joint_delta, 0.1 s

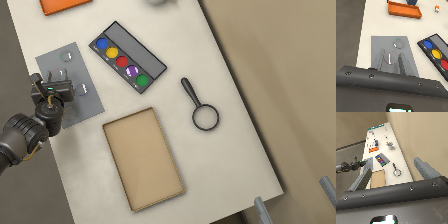R joints 164 10 -118 133 -27 -21 0, 430 51 471, 69 60 -40, 65 -76 0, 110. L joints 62 83 -92 92 -9 -36 -68, 544 703 48, 70 44 -56, 54 -84 0, 37. Torso joints 738. Camera 330 251 1083, 23 9 -97, 41 -91 2

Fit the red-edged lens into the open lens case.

R498500499501500498499500 L545474465506483477512496 T501
